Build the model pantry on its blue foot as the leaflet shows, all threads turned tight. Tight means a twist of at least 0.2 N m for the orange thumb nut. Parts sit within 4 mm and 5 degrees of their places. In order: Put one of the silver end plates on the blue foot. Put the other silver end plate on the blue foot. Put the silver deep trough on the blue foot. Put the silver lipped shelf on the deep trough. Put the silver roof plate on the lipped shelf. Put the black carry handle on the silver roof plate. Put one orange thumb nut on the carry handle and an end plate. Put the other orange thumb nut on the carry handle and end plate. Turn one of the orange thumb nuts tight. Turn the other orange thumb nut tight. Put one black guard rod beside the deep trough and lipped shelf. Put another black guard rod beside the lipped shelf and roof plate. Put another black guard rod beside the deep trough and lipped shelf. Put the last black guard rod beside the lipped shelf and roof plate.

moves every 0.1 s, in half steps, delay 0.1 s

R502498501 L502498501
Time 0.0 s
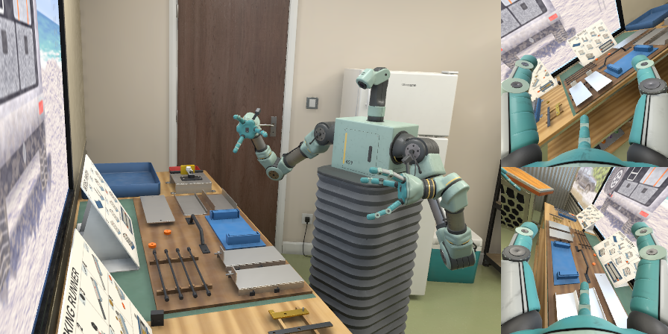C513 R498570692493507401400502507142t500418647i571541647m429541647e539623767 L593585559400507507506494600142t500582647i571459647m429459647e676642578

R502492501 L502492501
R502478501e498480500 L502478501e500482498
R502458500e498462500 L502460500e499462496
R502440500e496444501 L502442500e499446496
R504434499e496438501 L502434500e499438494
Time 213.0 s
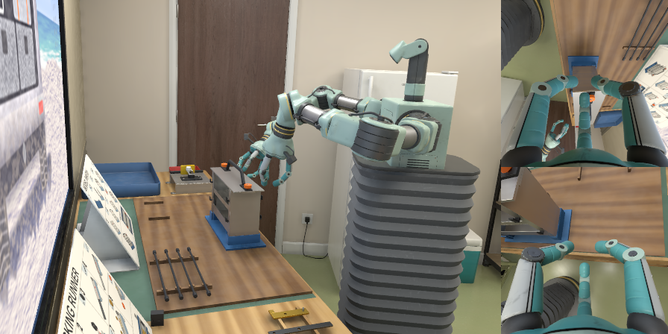C513 R499609695444571456503554584038t500473646i523514646m476514646e587532749 L517583562479596520442505419025t500520647i517490646m483490646e576538498

L462518454519404491500
L459522456519404493500
L455528457519402493500
L449534461519402495500
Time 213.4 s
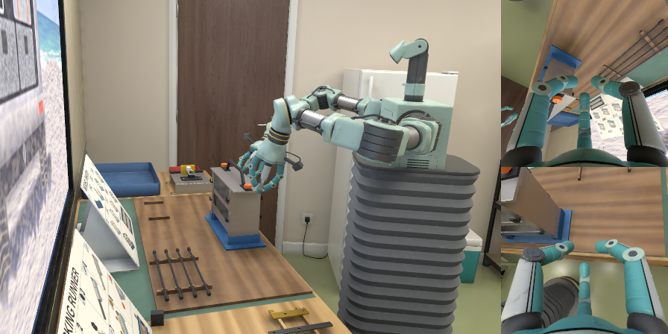C513 R499609695444571456503554584038t500473646i523514646m476514646e587532749 L511585556475595518485515402025t500520647i517490646m483490646e578538497

R502498500 L440544463520402497500
L430556467520402497500
L423564469518402500500
L417570471518402500500
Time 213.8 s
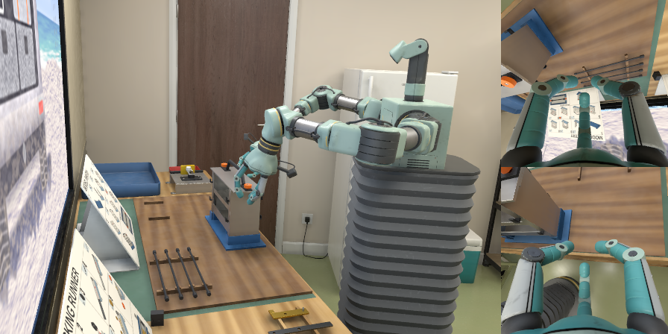C513 R499609695444571456503554584038t500473646i523514646m476514646e587532749 L501592549468594512543526414025t500520647i517490646m483490646e576540498

L415572471519404502500
L413572471519404504500
L413574471520404506500
L413576471518402508500
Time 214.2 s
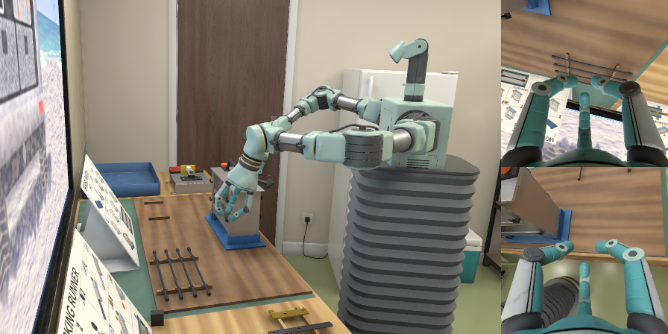C513 R499609695444571456503554584038t500473646i523514646m476514646e587532749 L487604544464593504581533451025t500520647i517490646m483490646e568545504

L415580473519404510500
L422582475517408512500e442542576
L445580484513422511500
L469572491511440510500
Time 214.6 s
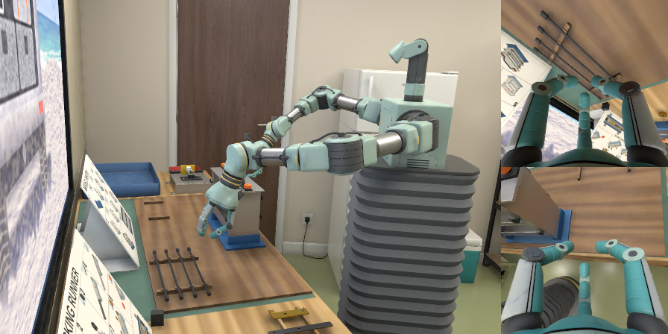C513 R499609695444571456503554584038t500473646i523514646m476514646e587532749 L473617539461592494592539502025t500520647i517490646m483490646e560551514

L491550498506464507500
L500526500
hold
L502500501500498502500
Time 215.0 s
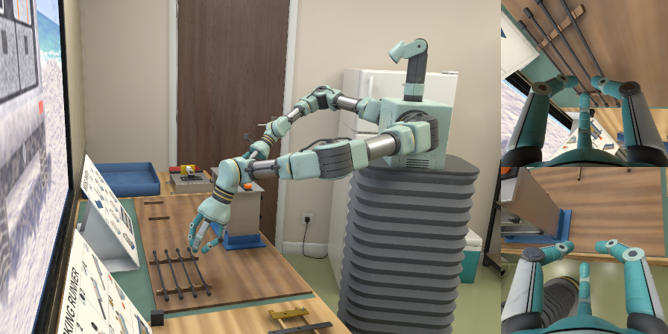C513 R499609695444571456503554584038t500473646i523514646m476514646e587532749 L468627537460591487587542528025t500520647i517490646m483490646e556556519

hold
hold
hold
L504518499
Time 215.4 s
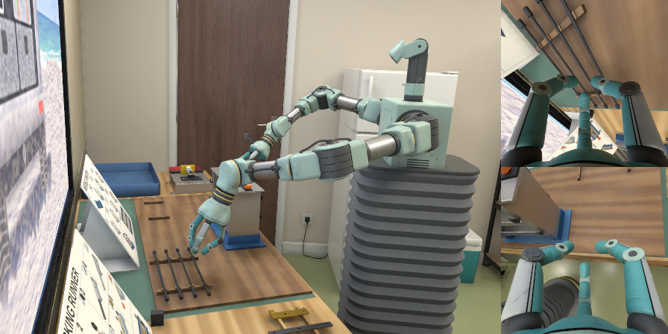C513 R499609695444571456503554584038t500473646i523514646m476514646e587532749 L468628537460591487586542529025t500520647i517490646m483490646e556556519

L504540501
L504560501
L502564501
L502560500
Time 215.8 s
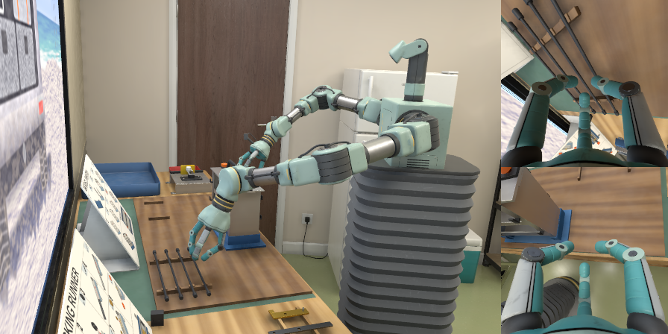C513 R499609695444571456503554584038t500473646i523514646m476514646e587532749 L468634538460591487586542528025t500520647i517490646m483490646e556559521

L504550499
L504532499
L504514499
hold
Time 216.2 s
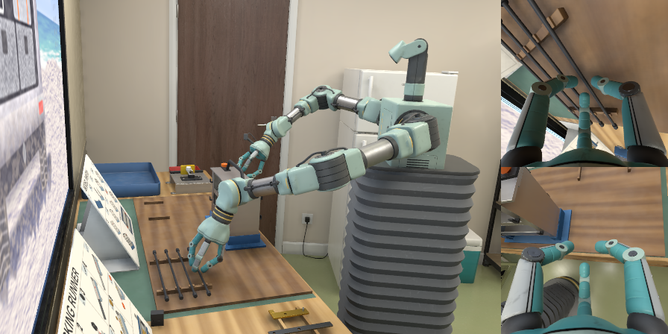C513 R499609695444571456503554584038t500473646i523514646m476514646e587532749 L468642537460591487586542528025t500520647i517490646m483490646e555564523

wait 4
L504496501
hold
hold
hold
Lt500495500i496502500m504502500
hold
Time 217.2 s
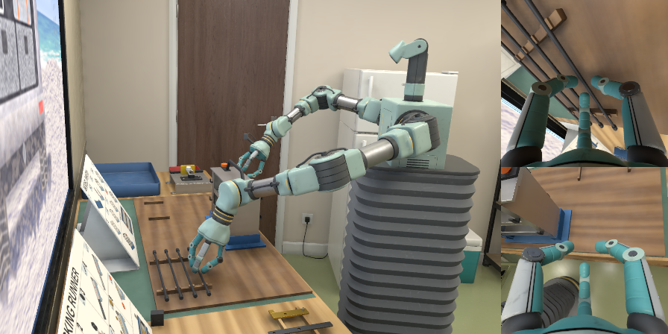C513 R499609695444571456503554584038t500473646i523514646m476514646e587532749 L468642538460591487586542528025t500520647i517490646m483490646e556564523

Lt500494500i496502500m504502500
Lt500494500i496502500m504502500
Lt500495500i496502500m504502500
Lt500495500i496503500m504503500
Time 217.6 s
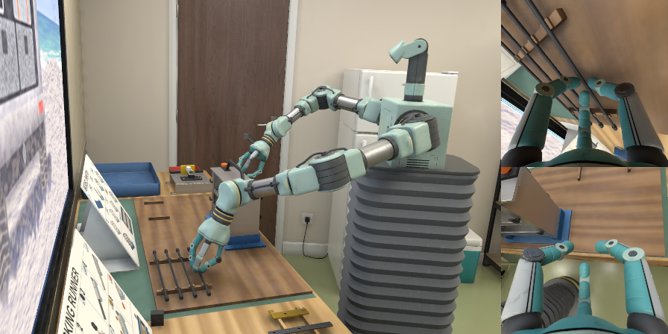C513 R499609695444571456503554584038t500473646i523514646m476514646e587532749 L468642538460591487586542528014t500514647i513492646m487492647e556564523

Lt500500499i496503500m505503500
Lt500500499i496503500m505503500
Li495503499m506504499
Li495504499m506504499
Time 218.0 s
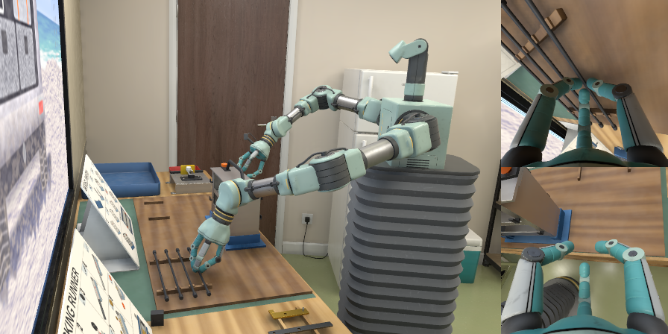C513 R499609695444571456503554584038t500473646i523514646m476514646e587532749 L468642537460591487586542528008t500513647i510494647m490494648e556564523

Li496503499m503503499
Lt500495498i495504497m506504496
L504498501t500491496i491506494m510507493
Lt500489494i488508491m513508490
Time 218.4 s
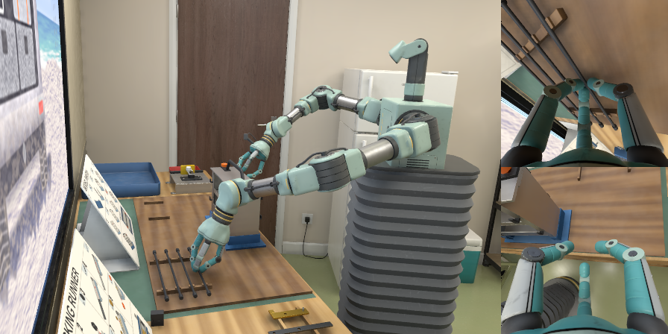C513 R499609695444571456503554584038t500473646i523514646m476514646e587532749 L468642538460591487586542528005t500514647i507495647m493495648e556564523

Lm512508492
Lt500489495i488507492m512508492
hold
hold
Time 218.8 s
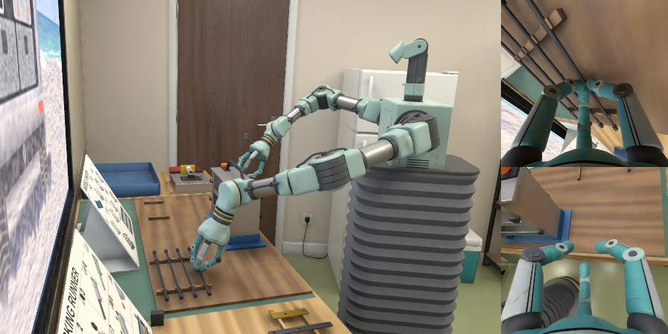C513 R499609695444571456503554584038t500473646i523514646m476514646e587532749 L468642538460591487586542528002t500512646i506496646m495496646e556564523

L504482501
L502466500
L502442500
L502428500
